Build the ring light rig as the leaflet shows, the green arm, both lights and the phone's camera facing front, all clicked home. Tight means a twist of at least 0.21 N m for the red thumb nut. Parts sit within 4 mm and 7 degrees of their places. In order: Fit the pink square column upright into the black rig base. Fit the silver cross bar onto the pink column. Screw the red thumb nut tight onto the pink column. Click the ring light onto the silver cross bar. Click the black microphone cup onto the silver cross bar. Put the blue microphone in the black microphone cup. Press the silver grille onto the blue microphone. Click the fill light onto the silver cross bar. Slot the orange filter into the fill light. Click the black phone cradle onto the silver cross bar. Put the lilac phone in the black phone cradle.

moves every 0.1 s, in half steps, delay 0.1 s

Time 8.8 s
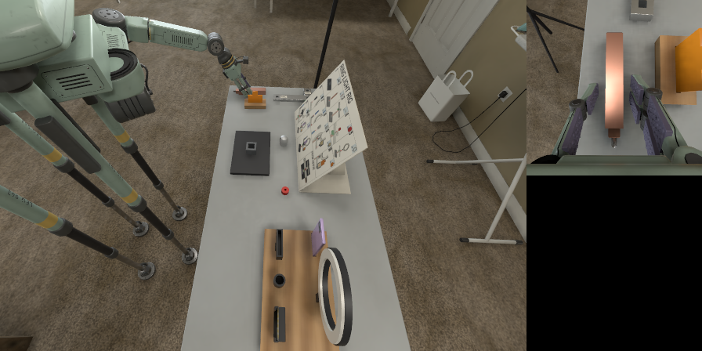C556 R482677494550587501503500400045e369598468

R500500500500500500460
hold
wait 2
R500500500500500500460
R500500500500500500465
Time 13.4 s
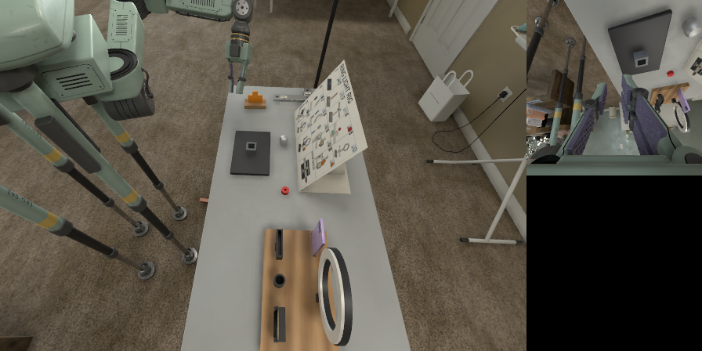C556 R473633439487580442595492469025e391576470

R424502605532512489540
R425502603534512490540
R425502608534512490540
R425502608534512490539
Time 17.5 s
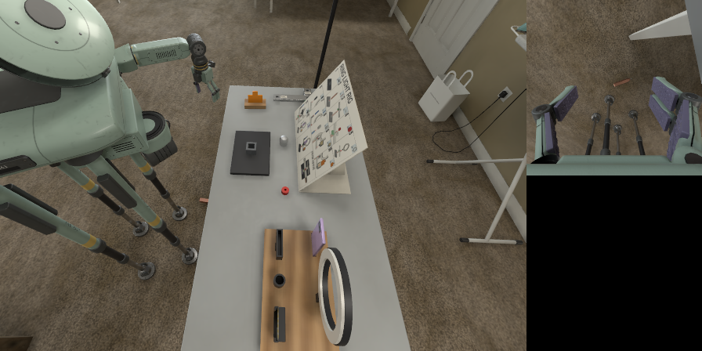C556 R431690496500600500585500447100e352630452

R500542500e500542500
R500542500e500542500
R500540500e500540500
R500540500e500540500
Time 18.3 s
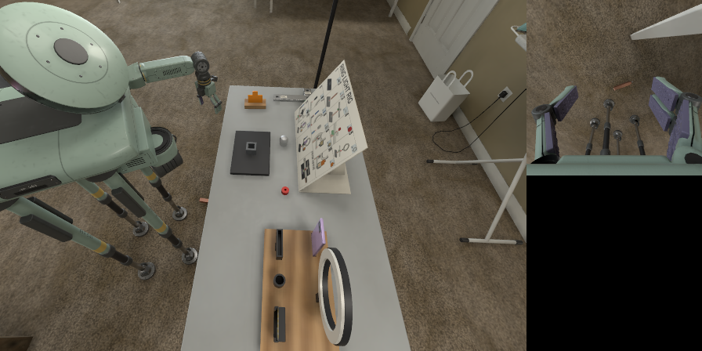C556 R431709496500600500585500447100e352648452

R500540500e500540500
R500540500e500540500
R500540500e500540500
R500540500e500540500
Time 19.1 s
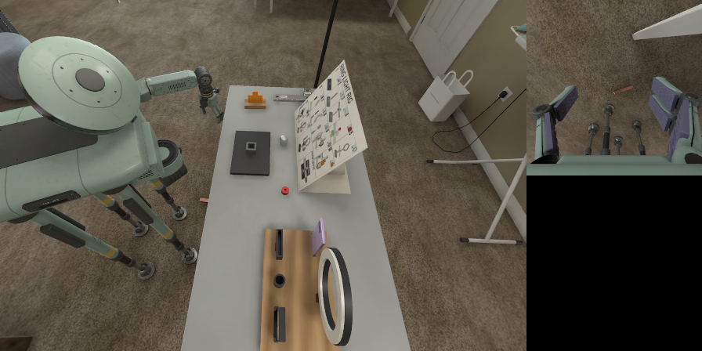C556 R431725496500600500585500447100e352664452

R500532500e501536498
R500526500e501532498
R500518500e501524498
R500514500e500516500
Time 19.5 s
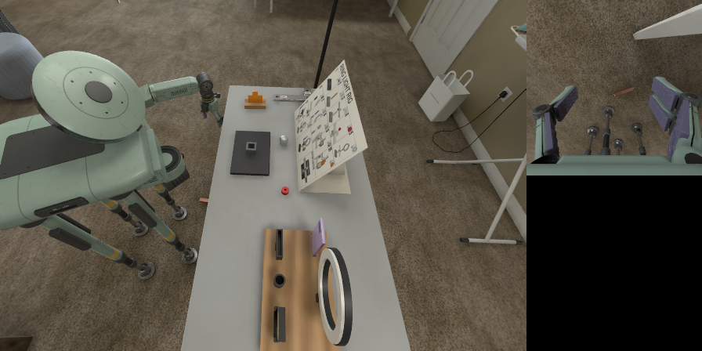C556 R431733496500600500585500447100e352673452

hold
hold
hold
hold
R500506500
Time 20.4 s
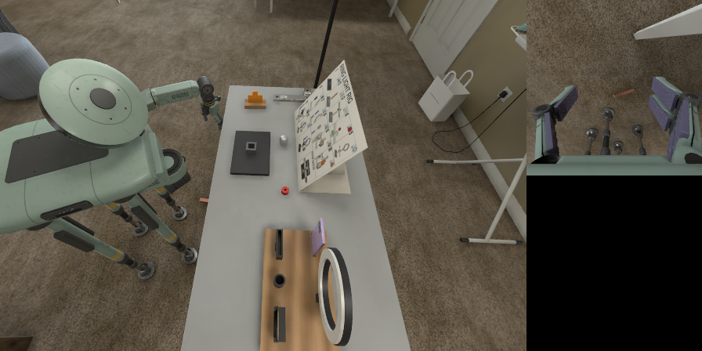C556 R431738496500600500585500447100e352677452

R499548502e499544502
R500540500e500538500
R500538500e500538500
R500536500e500536500
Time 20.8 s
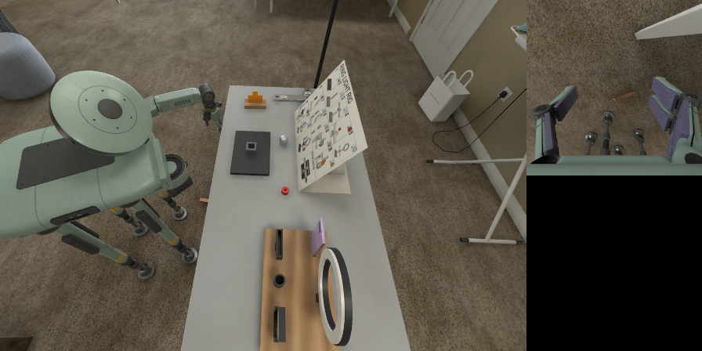C556 R431749496500600500585500447100e352689452

R500534500e500536500
R500534500e500536500
R500536500e500536500
R499534502e501534498
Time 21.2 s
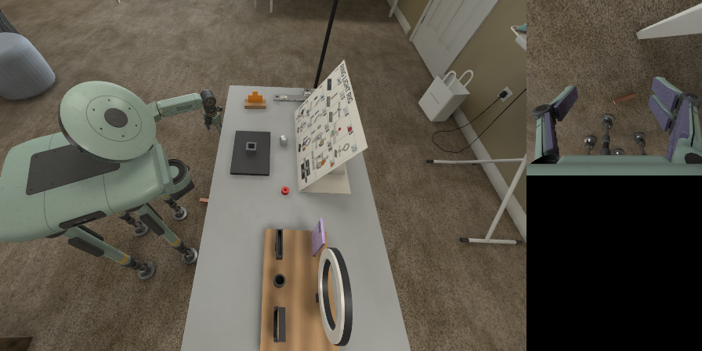C556 R431756496500600500585500447100e352695452

R500522500e501530498
R500508500
hold
hold
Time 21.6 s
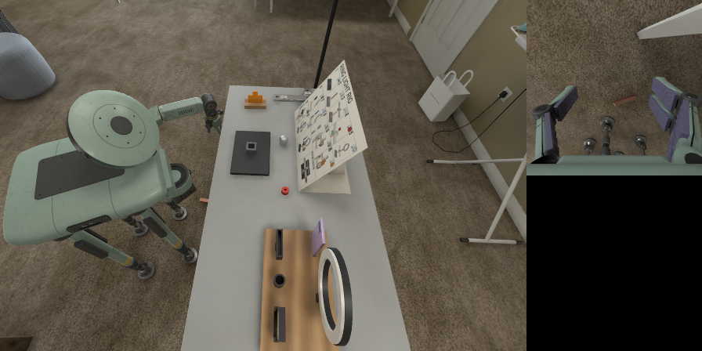C556 R431761496500600500585500447100e352701452

hold
hold
R494514490499506502460
R486532478496514505460
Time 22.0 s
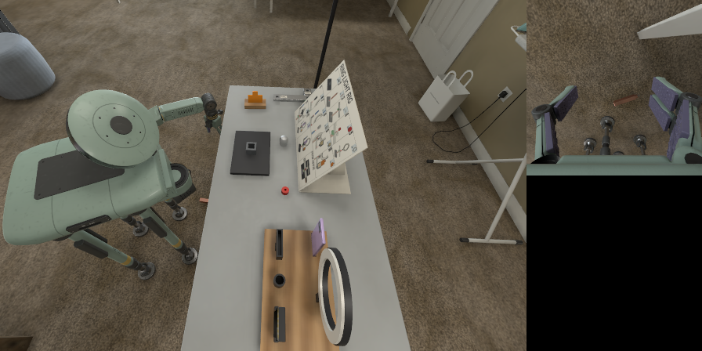C556 R431761496500600500585500447100e352701452

R475556461492524507460
R465576445490532511460
R465588434489536513462
R470592430489540513500
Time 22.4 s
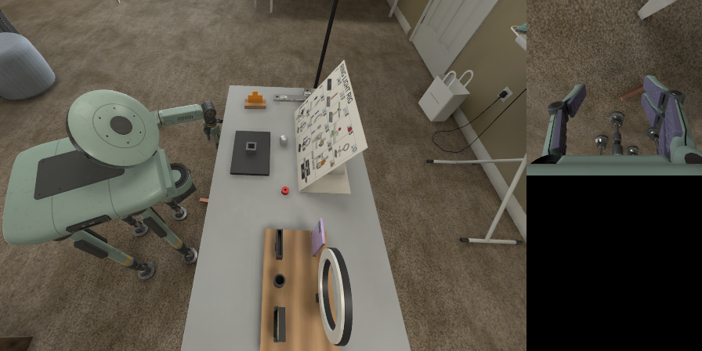C556 R426772487494600495575501433076e348705451

R476592426490540515500
R484592423492538516500
R492594420492540516500
R498594419493540519500
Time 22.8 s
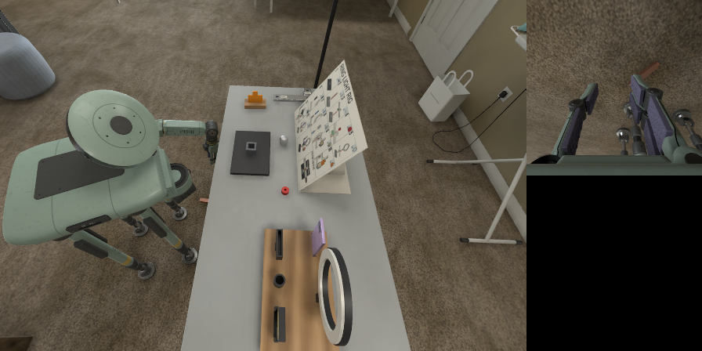C556 R421793471481598492551503414047e348712453

R502590419496540518500
R505592418496540518500e566554552
R505592418496540518500e576568553
R504592419496540518500
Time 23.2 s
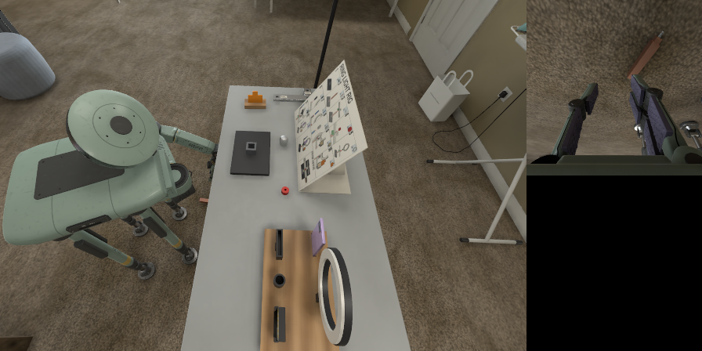C556 R421817451464593497518504402047e364725466

R504592419494540517500
R505586427495536515500
R504584442497528512500e582582518
R502574463499518506500e560568505
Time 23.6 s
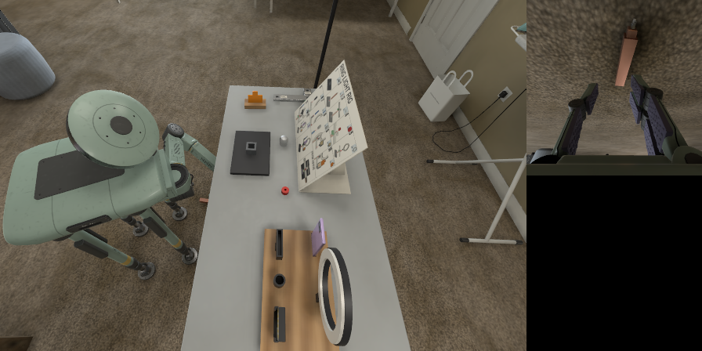C556 R422837434452588506488501401047e386743474

R503558481498508504500e546536502
R501540494e526514502
R500520500
hold
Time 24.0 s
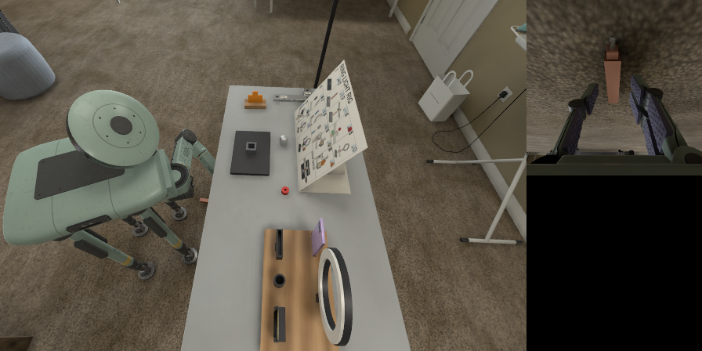C556 R422848430450586509482500402047e393749474

hold
hold
hold
R501516503e514498503
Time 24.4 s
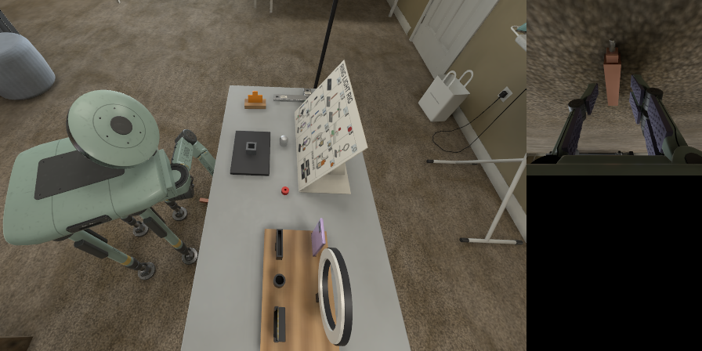C556 R422849430451587508483500402047e393749474

R501530503e523502503
R501536503e526506502
R499530502501500498500e520504501
R499518502e510506498
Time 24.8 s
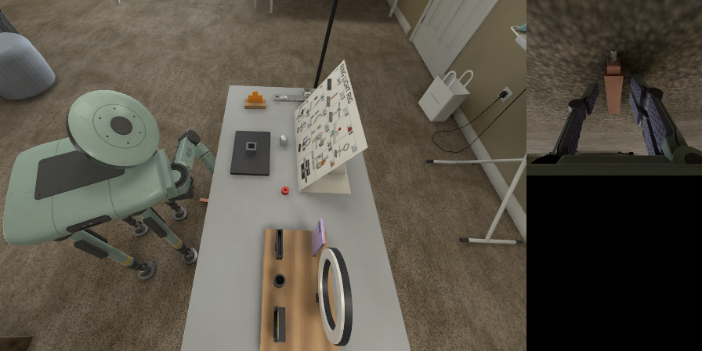C556 R422855431450586509483500402047e397749474

R502506501
hold
R500500500500500500460
R500500500500500500460
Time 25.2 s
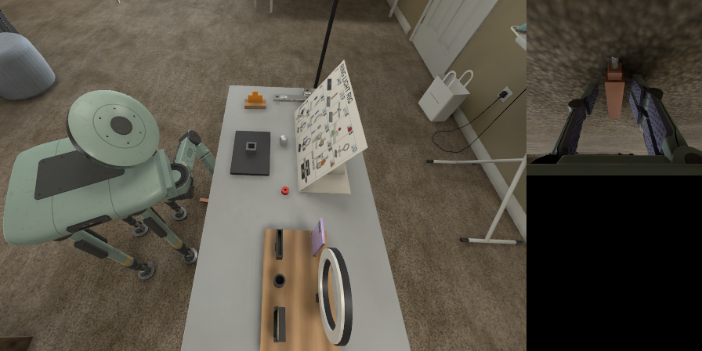C556 R423856431451587509483500402047e398750474

R500500500500500500460
R500500500500500500460
R500500500500500500464
hold
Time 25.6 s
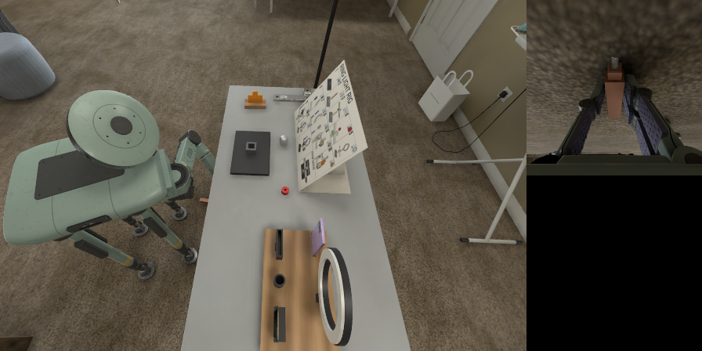C556 R423856431451587509483500402024e398750474

hold
hold
hold
hold
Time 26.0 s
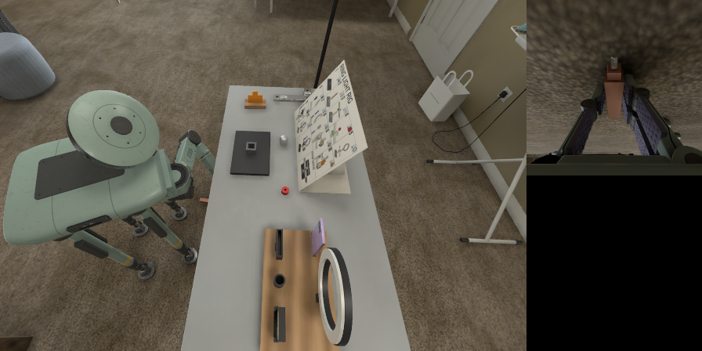C556 R423856431451587509483500402023e398750474

hold
hold
R500484500
R500466500498502499500
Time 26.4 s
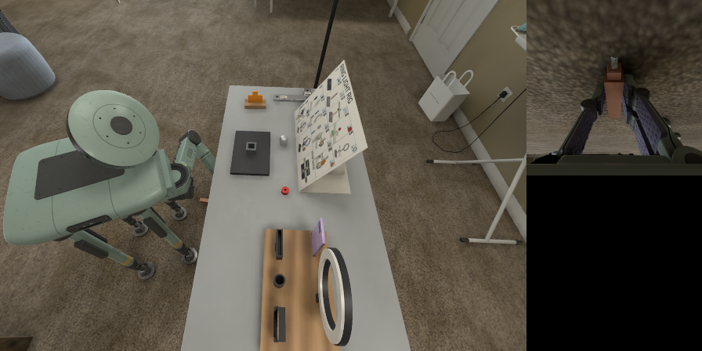C556 R423855431451587509483500402023e398749474

R501442507494506495500
R504420515486512488500e448420501
R507402526474520481500
R510392534464528473500
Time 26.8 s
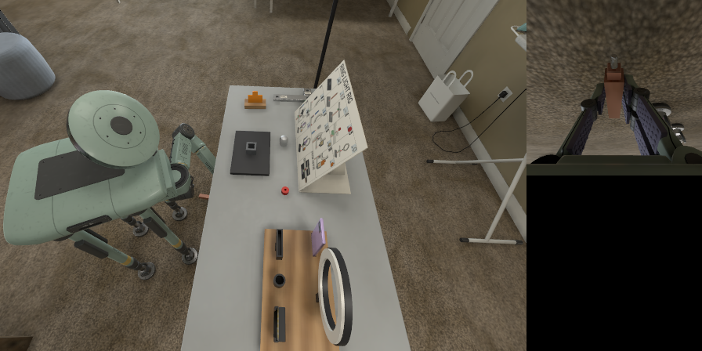C556 R424839434460592503473491404023e386731474

R510386538460532472500e380368450
R510386538460534472500e383396434
R511382541461534470500e389422426
R509386540461532470500e407454430
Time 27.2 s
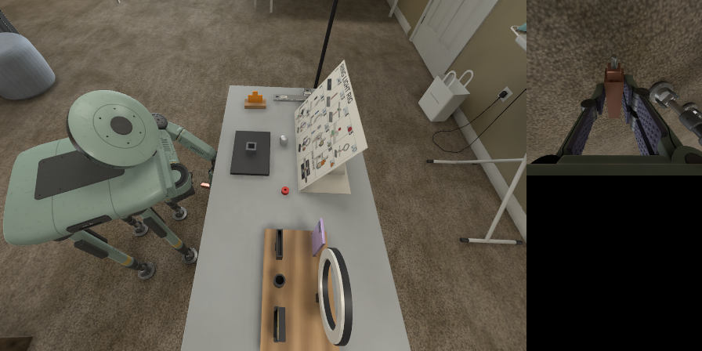C556 R426813442480596483447474419023e361707460

R512386539460534469500e421484443
R512386539460534469500
R510386538460532469500
R510384538460532469500
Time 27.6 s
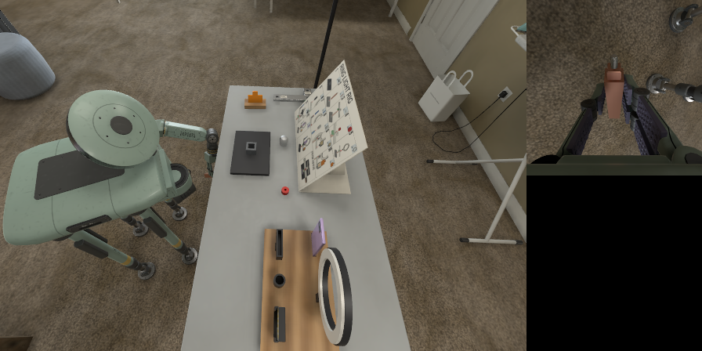C556 R427791450494592461425470441023e349705452

R511386537461532470500
R511400532464530473500
R507426526474522481500
R505454516481514489500
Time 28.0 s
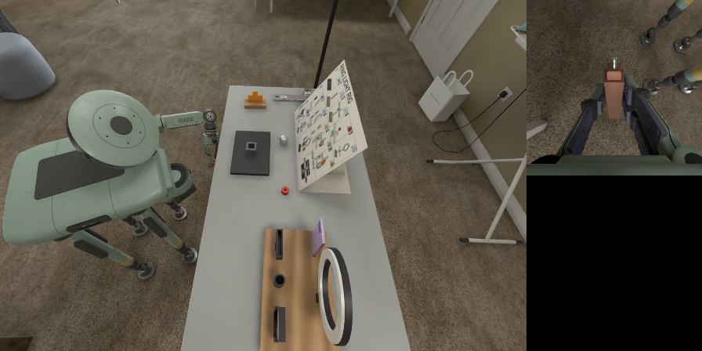C556 R429768457501579439408476467023e348711453

R501478507
R501494503496502498500
hold
hold
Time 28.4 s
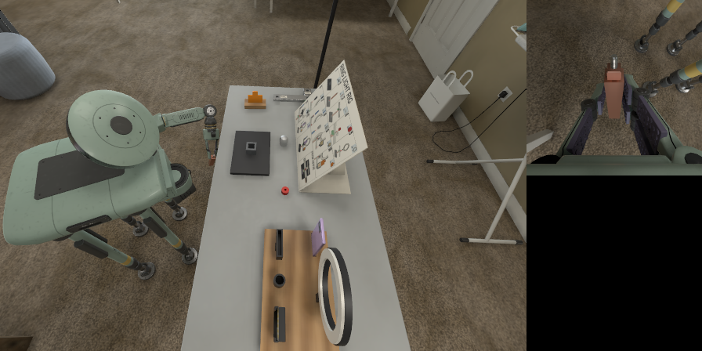C556 R430763459501575434406478473023e350713455

hold
R500496500
R500490500e501484498
R500482500e503476499
R500478500e502474501
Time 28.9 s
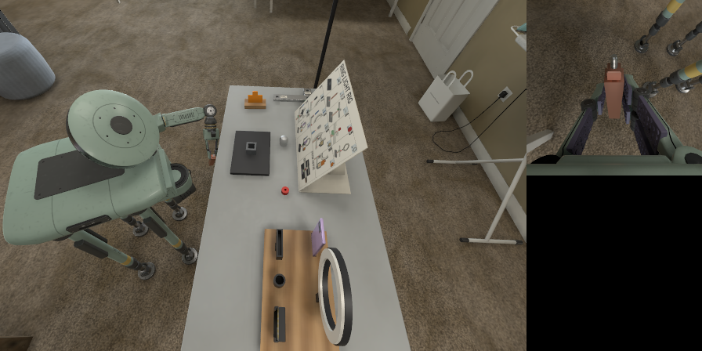C556 R430762459501575434406478473023e350710455

R500472500e500472500
R500466500e500468500
R499460502e500464500
R499454502e500458500
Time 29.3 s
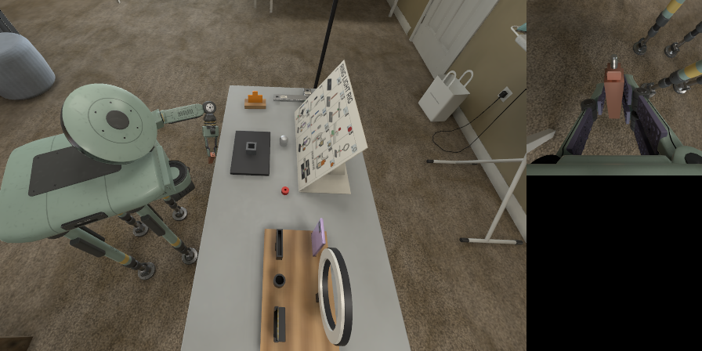C556 R430755458501575434406478473023e350703455

R500452500e500456500
R500452500e502456501
R500454500e502456501
R500458500e502458501
